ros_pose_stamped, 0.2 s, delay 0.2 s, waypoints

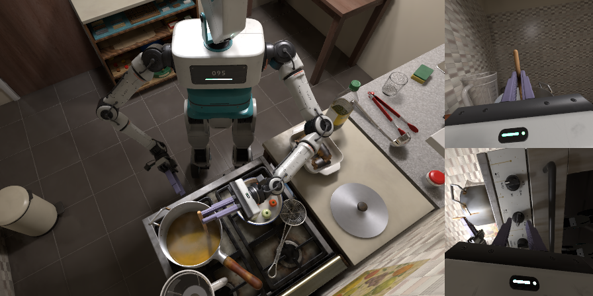R 436 -185 795, 87 49 0, -15 26 -96, 40. L 641 -49 1130, 43 -89 15, -90 -44 0, 11. Base. Camera 864 13 1978, -48 0 -88, 1 100 -1
right_pose: {position: {x: 0.4360, y: -0.1846, z: 0.7947}, orientation: {x: -0.551, y: 0.443, z: -0.261, w: 0.657}}
right_gripper: {position: 0.0398}
left_pose: {position: {x: 0.6414, y: -0.0493, z: 1.1302}, orientation: {x: 0.552, y: -0.344, z: 0.644, w: 0.404}}
left_gripper: {position: 0.0111}
base: {forward: 0.0000, left: 0.0000, turn_left: 0.000}

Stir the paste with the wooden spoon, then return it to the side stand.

right_pose: {position: {x: 0.4360, y: -0.1850, z: 0.7942}, orientation: {x: -0.551, y: 0.444, z: -0.259, w: 0.657}}
left_pose: {position: {x: 0.6154, y: -0.1055, z: 1.1303}, orientation: {x: 0.544, y: -0.356, z: 0.635, w: 0.417}}
left_gripper: {position: 0.0005}
